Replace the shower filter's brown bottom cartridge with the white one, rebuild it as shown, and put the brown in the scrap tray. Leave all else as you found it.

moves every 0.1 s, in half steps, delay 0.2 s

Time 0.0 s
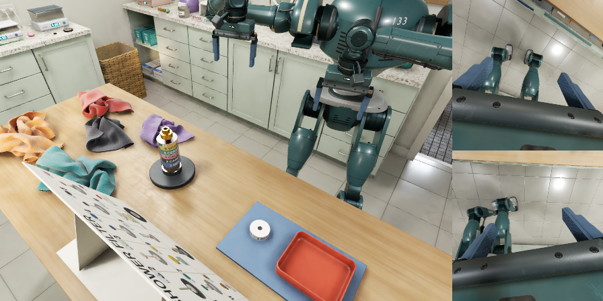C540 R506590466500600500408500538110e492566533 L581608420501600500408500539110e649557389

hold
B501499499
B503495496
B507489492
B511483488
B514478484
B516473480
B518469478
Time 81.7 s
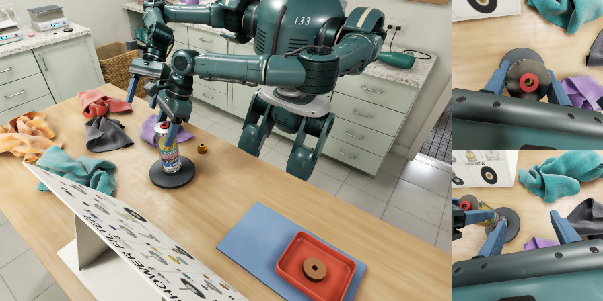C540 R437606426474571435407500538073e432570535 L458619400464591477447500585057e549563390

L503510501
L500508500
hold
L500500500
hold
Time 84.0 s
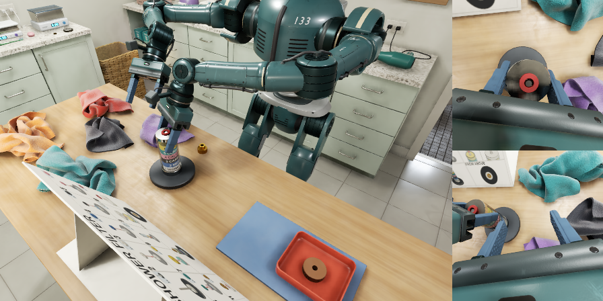C540 R437606426474571435407500538073e432570535 L458624400464591478447500585057e548565390

hold
hold
L501502497
L502502499
L503502501
hold
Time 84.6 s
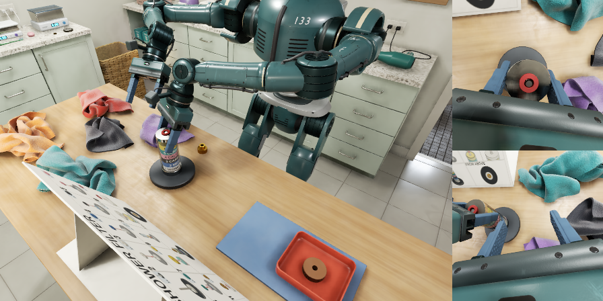C540 R437606426474571435407500538073e432570535 L458624400464591478447500585057e549565390

L501504504
L497502503
hold
L496498499
hold
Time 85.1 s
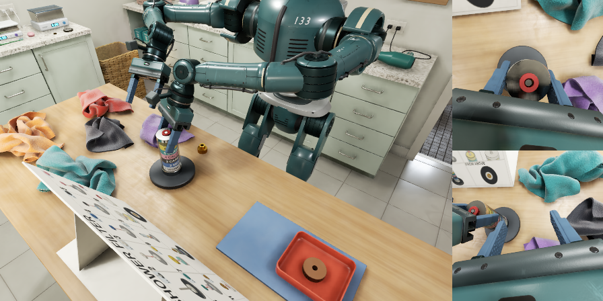C540 R437606426474571435407500538073e432570535 L458624400465591477447500585057e548566390

L497498497
L499498496
L501498497
L502500499
hold
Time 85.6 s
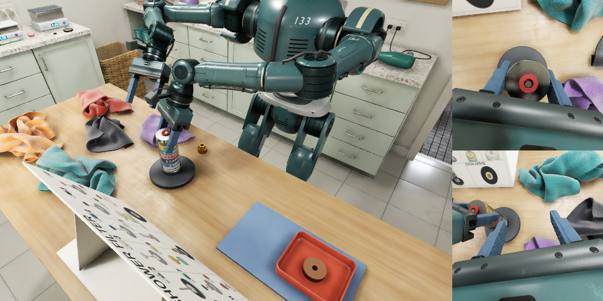C540 R437606426474571435407500538073e432570535 L457624400465591478447500585057e548566390

L500500500
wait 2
L500502500
L500506500
L500510500
L500512500
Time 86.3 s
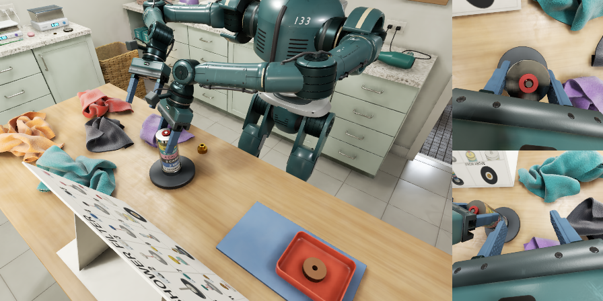C540 R437606426474571435407500538073e432570535 L458625400464591478447500585057e548566390

L500512500
L500512500
L500510500
L500510500
L500512500
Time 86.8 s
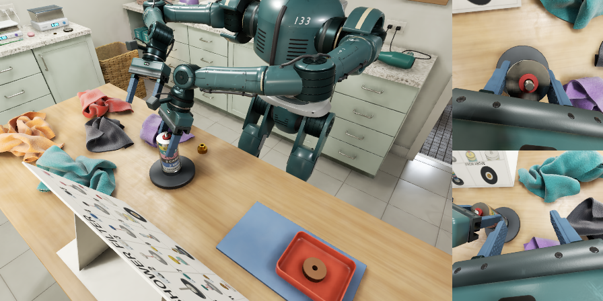C540 R437606426474571435407500538073e432570535 L457628400464591478447500585057e548567390

L500500500
hold
hold
hold
hold
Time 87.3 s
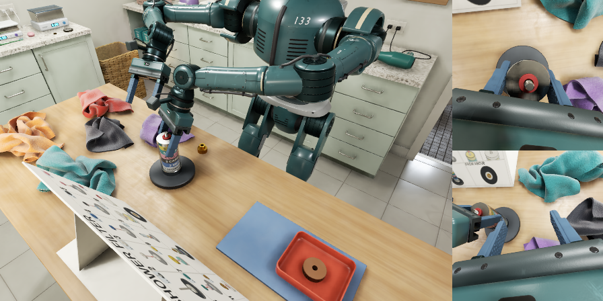C540 R437606426474571435407500538073e432570535 L457628400464591477447500585057e548567390

hold
L500500500500500500523
hold
hold
hold
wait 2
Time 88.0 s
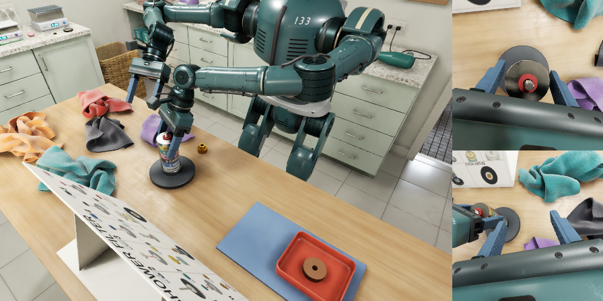C540 R437606426474571435407500538073e432570535 L457628400464591477447500585077e548567390

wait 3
L505490502
L511474507
L522448513
R502500499500500500488 L531428516
R511506500506502498500 L548426510503496497500
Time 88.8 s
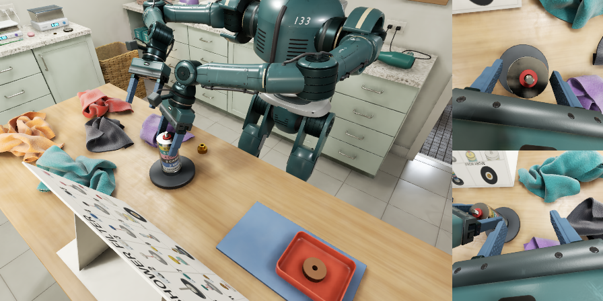C540 R437606426474571435407500538073e432570535 L459624401464591477447500585080e549566390

R524516502511504494500 L568436499508492493500
R546534502519508489500 L587462477512486487500
R565550504530512483500 L606484459515482482500
R587562504540514477500 L616498449518480480500
R600570506546516475500 L622502445520478478500
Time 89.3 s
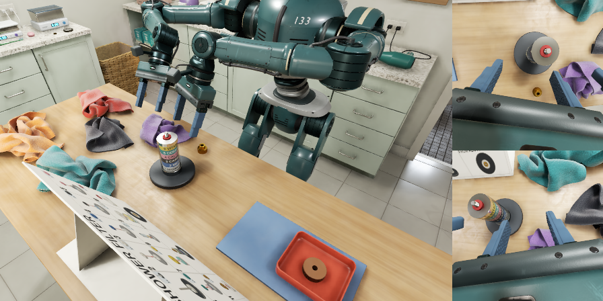C540 R446613426476581446410502543061e431570526 L479609399473594481440499580080e564556381

R607574508549518471500 L624504444521478477500
R605570508547518472500 L619502448520478478500
R596562507542516476500 L608502452518480480500
R582552508537514480500 L594502459515484482500
R558536507526510484500 L568502471512488487500
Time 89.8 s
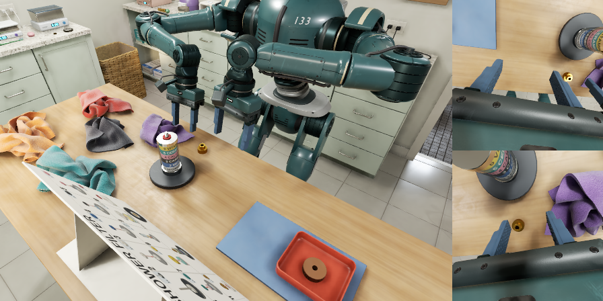C540 R472631428493599486418502558061e434575498 L510608385493600495425498566080e587557373

R535522502516506490500 L543502482507492491500
R515510501 L518500491
hold
L500500500
hold
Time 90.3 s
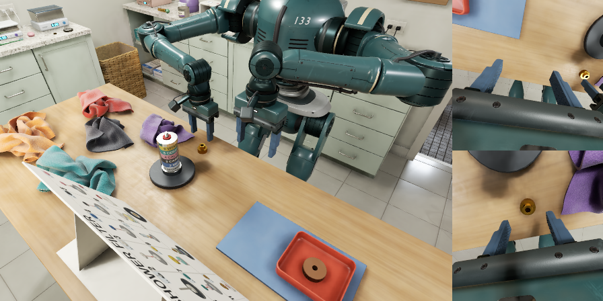C540 R481636429500600500422500562061e438578490 L520609381500600500421500562080e594558372

hold
hold
hold
R497498499
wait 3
R500510500
R500524500
R501542502
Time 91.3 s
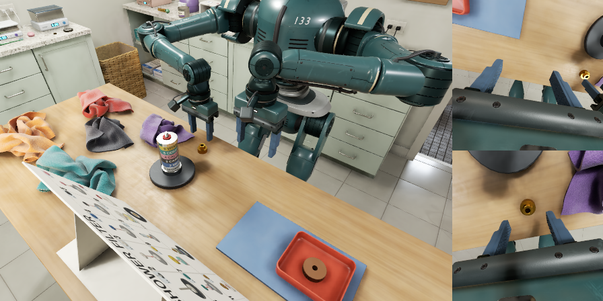C540 R480636429500600500421500562061e437579491 L520609381500600500421500562080e594558372

R500552500500500500486
R500550500
R500542500
R500532500
R500522500500500500480
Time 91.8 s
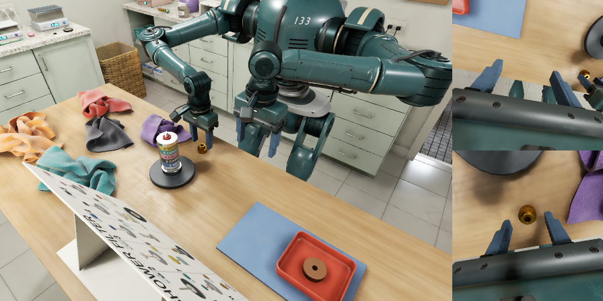C540 R480647429500600500421500562047e438584491 L520609381500600500421500562080e594558372

hold
hold
R500500500
R500498500
R500488500
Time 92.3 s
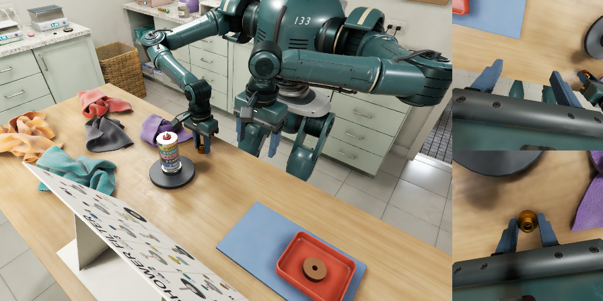C540 R480651429500600500421500562033e439586491 L520609381500600500421500562080e594558372

R500474500500500500490
R500448500
R500424500500496500500
R500400500500474500500e492444496
R500386500500450500500
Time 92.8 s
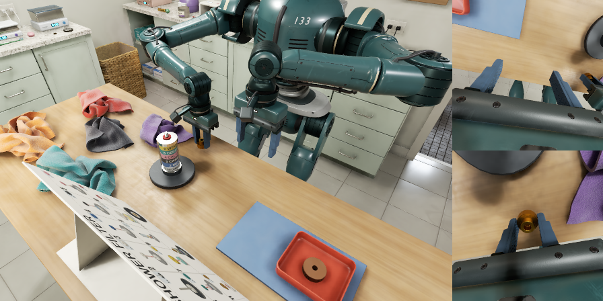C540 R480644429500600500421500562033e438583491 L520609381500600500421500562080e594558372

R496382495500428500500
R492390490500418500500
R481410477500422500500
R469428460500434500500
R455452440500462500500
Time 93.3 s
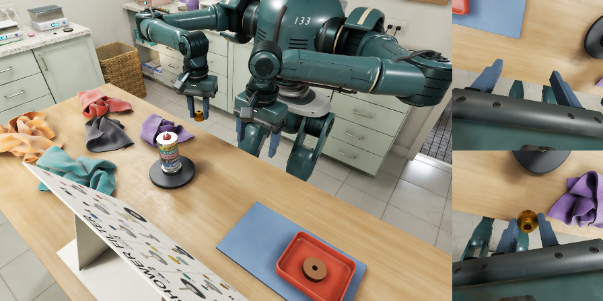C540 R478613427500600500400500505033e437566489 L520609381500600500421500562080e594558372

R443470425500486500500
R436488419
R436498419
R448506434
R463512452
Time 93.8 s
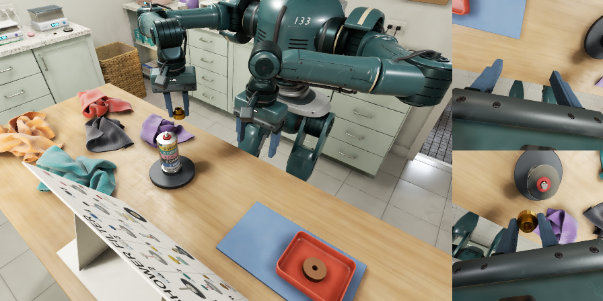C540 R466606410500600501401501488033e441563481 L520609381500600500421500562080e594558372

R480518473
R491522488
R497514497
hold
hold
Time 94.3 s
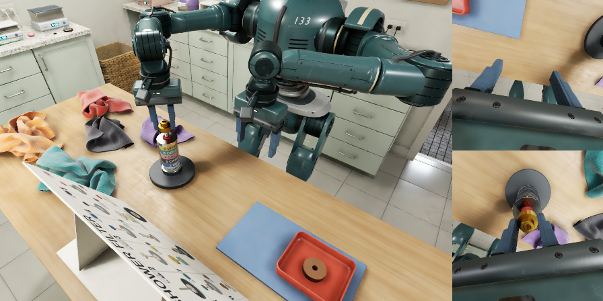C540 R459609401500600501401500488033e446564475 L520609381500600500421500562080e594558372

hold
R500502500
R500508500
R500512500
R500512500
R500510500
R500500500
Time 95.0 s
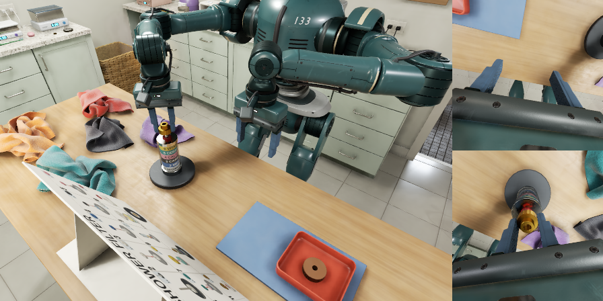C540 R459611401500600500401500489033e445565475 L520609381500600500421500562080e594558372

hold
hold
hold
hold
hold
Re500492500
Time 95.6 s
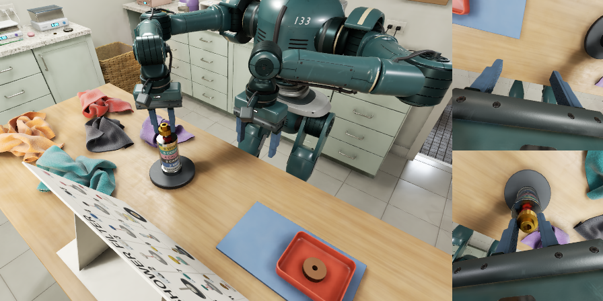C540 R459611401500600500401500489033e445565475 L520609381500600500421500562080e594558372

R497502499499502498500e499484503
R499502498
R501502497500500500500
R504502499
hold
R501500502
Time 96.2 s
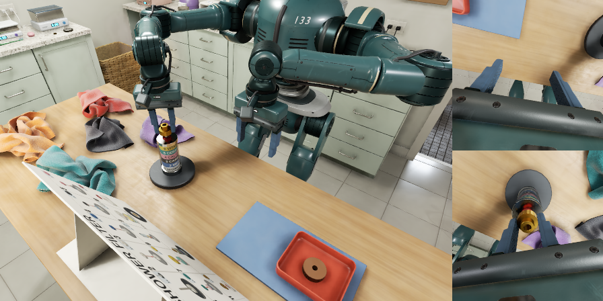C540 R459611401500600501401500489033e446563475 L520609381500600500421500562080e594558372

hold
R497498503
hold
R496500501
R496500499
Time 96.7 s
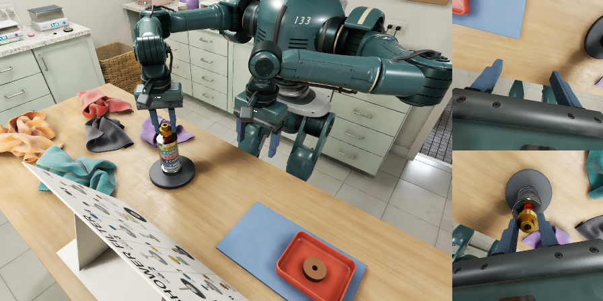C540 R459611402500600500401500489033e445563475 L520609381500600500421500562080e594558372

R495500498
hold
R497500499
R499500498
hold
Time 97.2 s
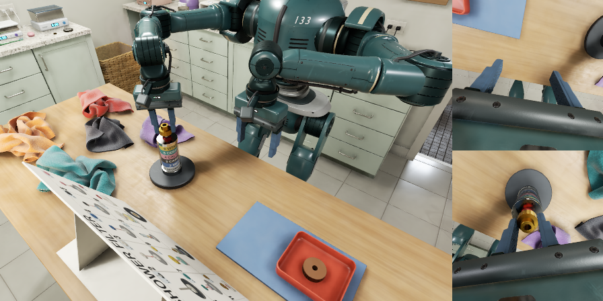C540 R459612401501600501401501489033e445563475 L520609381500600500421500562080e594558372

R500500500
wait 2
R500502500
R500506500
R500510500
R500512500
R500510500
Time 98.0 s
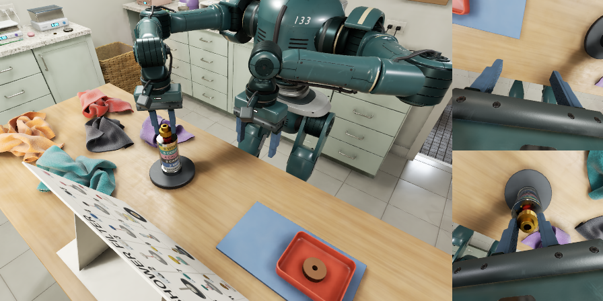C540 R459613401500600501401500489033e445564475 L520609381500600500421500562080e594558372

R500500500
hold
hold
hold
hold
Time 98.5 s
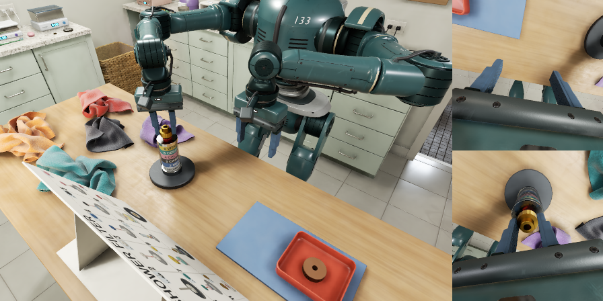C540 R459613401500600501401500489033e445564475 L520609381500600500421500562080e594558372

hold
R497500499500550500500
R497500499500598500500
R497500499502620499500
R497500499502624499500
R497500499503624501500
R497500499503624501500
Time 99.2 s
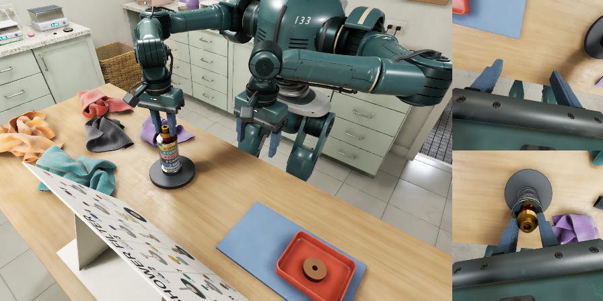C540 R459613401501600500415500553033e445564475 L520609381500600500421500562080e594558372

R496500499503624501500
R496500501503624501500
R496500501504624501500
R496500501504624501500
R496500501504626501500
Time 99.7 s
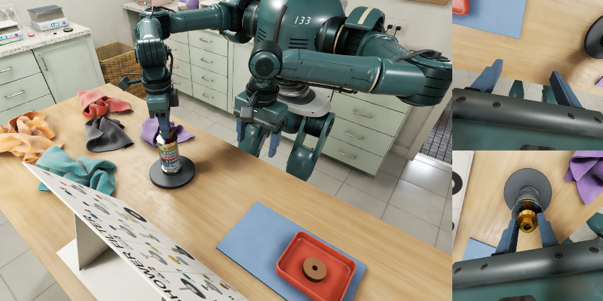C540 R459613401500600499499501600033e445564476 L520609381500600500421500562080e594558372

R496500501504626499500
R496500501504624499500
R497500503504624499500
R497500503504624499500
R499500503504624499500
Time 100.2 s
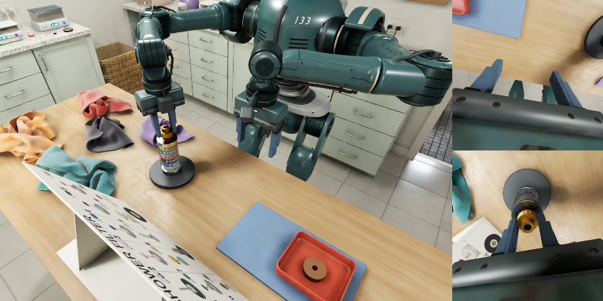C540 R459613401500600499594501535033e445563476 L520609381500600500421500562080e594558372

R499500503504624499500
R499500503504626499500
R499500503504624499500e501490502
R499500503502622499500
R499500503502622499500
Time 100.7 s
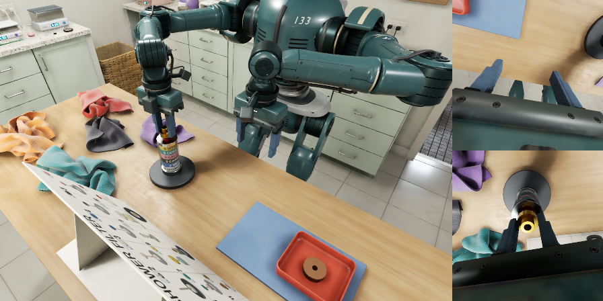C540 R459613401500600499572500431033e445562475 L520609381500600500421500562080e594558372

R501500502504624499500
R501500502504624499500
R501500502504622499500
R500502500504624499500
R500502500506616498500
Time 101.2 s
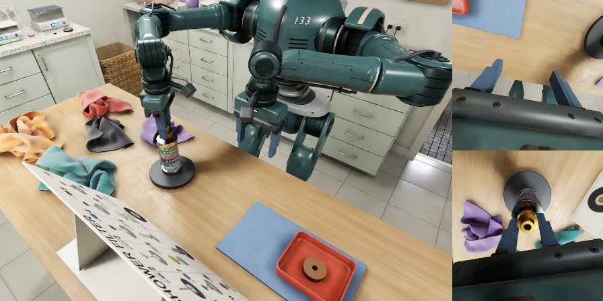C540 R459613401500600499470499405033e445561476 L520609381500600500421500562080e594558372

R500500500504574499500
R500500500504528499500
hold
hold
R500502500499450498510
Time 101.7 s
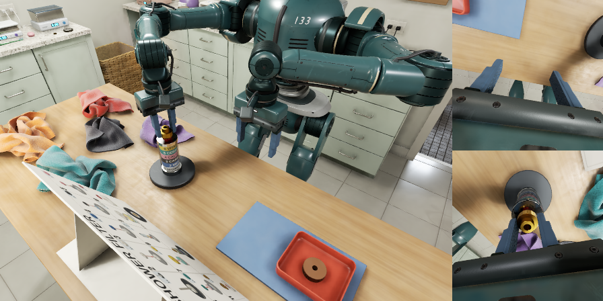C540 R459613401499600500418500443033e445561475 L520609381500600500421500562080e594558372

R500502500497400499500
R500500500497378499500
R500498500498378501500
R500500500498376501500
R500502500500376500500
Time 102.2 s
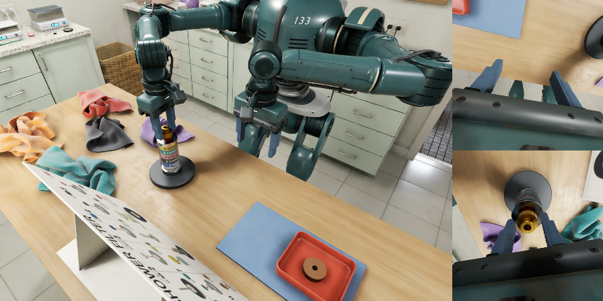C540 R459613401500600500471500404043e445562476 L520609381500600500421500562080e594558372

R500500500500376500500
R500500500497378499500
R500500500497376499500
R500500500498376501500
R500500500498376501500
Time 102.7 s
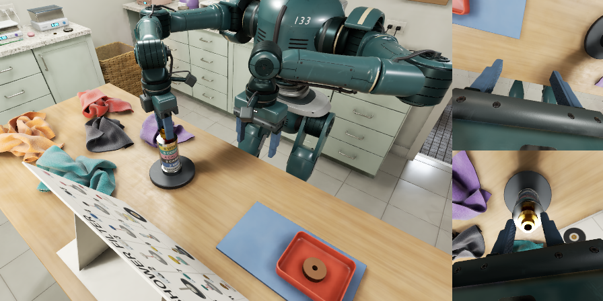C540 R459613401500600500573500432043e445563475 L520609381500600500421500562080e594558372

R500500500497376499500
R498500501497378499500
R500500500498376501500
R500500500498376501500
R502500499497376499500e500496500
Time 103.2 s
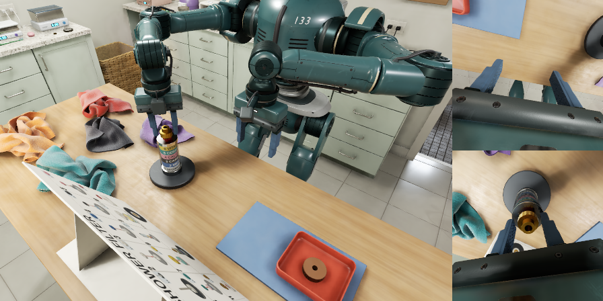C540 R459613402500600500593500536043e445564475 L520609381500600500421500562080e594558372

R500500500497378499500
R500500500498378501500
R500500500498376501500
R500500500497376499500
R498500501497376499500
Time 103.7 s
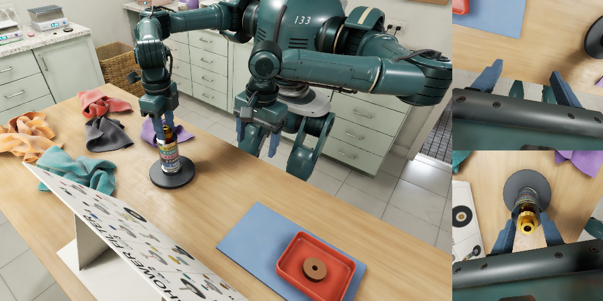C540 R459614401500600500509500600043e445564475 L520609381500600500421500562080e594558372

R498500501498378501500
R500500500498376501500
R502500499498386501484
R500500500500430500500
R500500500500486500500
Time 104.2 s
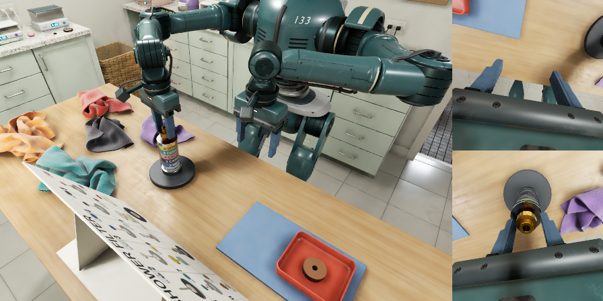C540 R459613401500600500415500552043e445564475 L520609381500600500421500562080e594558372

R498500501502550499500
R498502501502596499500
R498502501503620501500
R498502501503624501490
R498502501503624501500
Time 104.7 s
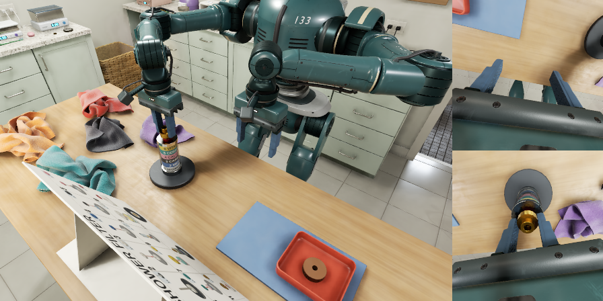C540 R459613401500600500430500571033e445565475 L520609381500600500421500562080e594558372

R498500501504622501500
R498500501504622499500e501492497
R498500501504624499500
R498500501504624501500
R498500501504622501500
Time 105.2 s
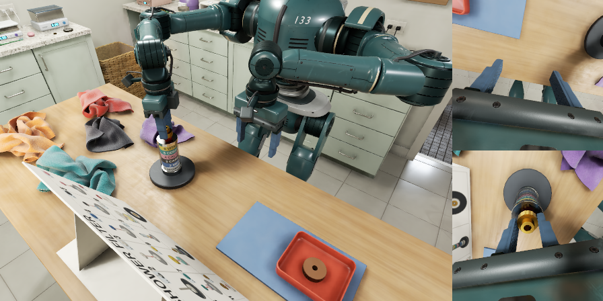C540 R459613401501600499533501594033e445564476 L520609381500600500421500562080e594558372

R498500501504622499500
R498500501504622499500
R498500501504624499500
R498500501504624499500
R498500501502622499500
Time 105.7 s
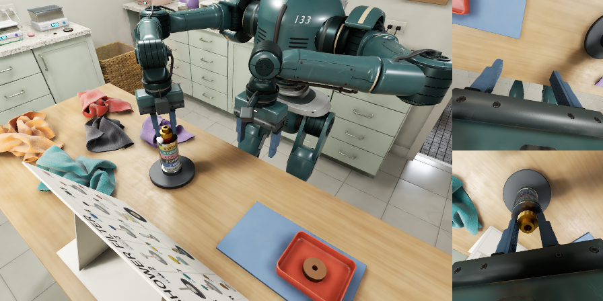C540 R459614401500600499599500512033e445563475 L520609381500600500421500562080e594558372

R498500501502622499500
R498500501502624499500
R498500501504624499500
R498500501504624499500
R498500501502622499500
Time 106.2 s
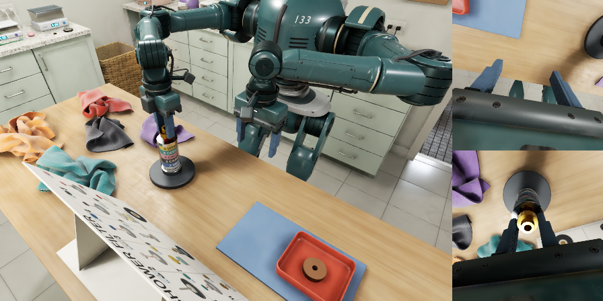C540 R459614401499600499555500416033e445563475 L520609381500600500421500562080e594558372

R498500501503622501500e502490499
R498500501504624501500
R498500501504624499500
R498500501504614499500
R498500501504574499500
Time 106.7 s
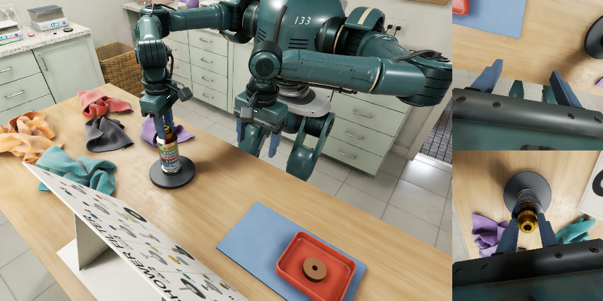C540 R459614401500600499459499409033e445562476 L520609381500600500421500562080e594558372

hold
R498500501502506499500
hold
hold
R498500501502448499510
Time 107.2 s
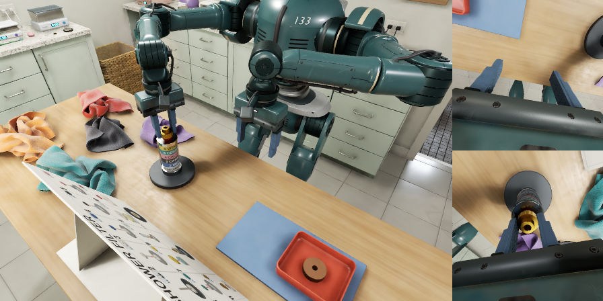C540 R459614401499600499417499444033e445561476 L520609381500600500421500562080e594558372

R498500501500400500500
R498500501500376500500
R498500501500374500500
R500500500497376499500
R502500499497378499500
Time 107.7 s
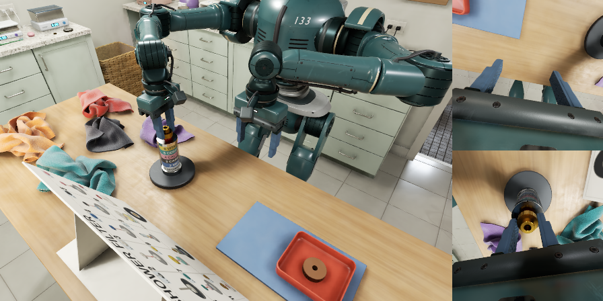C540 R459614401499600500471500404041e445562475 L520609381500600500421500562080e594558372

R502500499498378501500
R502500499498376501500
R500500500497376499500
R500500500497376499500
R498500501498378501500
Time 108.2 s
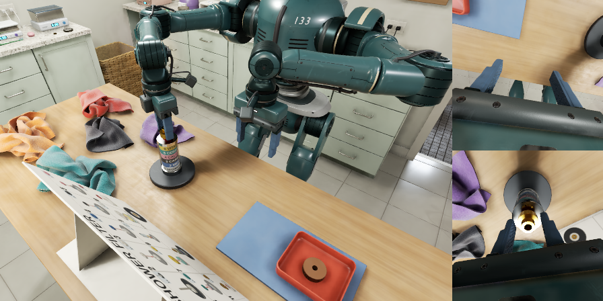C540 R459614401500600500574500432043e445563475 L520609381500600500421500562080e594558372

R500500500498376501500
R500500500498378501500
R500500500498376501500e500498500
R500500500497376499500
R500500500497376499500
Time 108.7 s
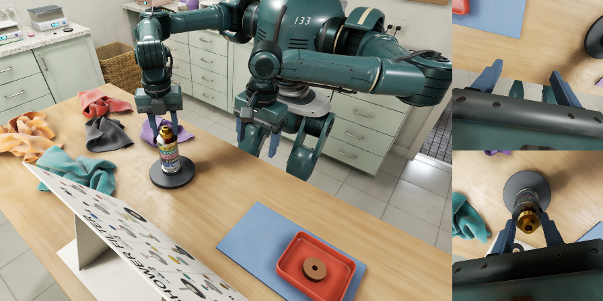C540 R459614401500600500593500535043e445564475 L520609381500600500421500562080e594558372

R500500500498378501500
R500500500498376501500
R500500500498376501500
R500500500497378499500
R500500500500378500500
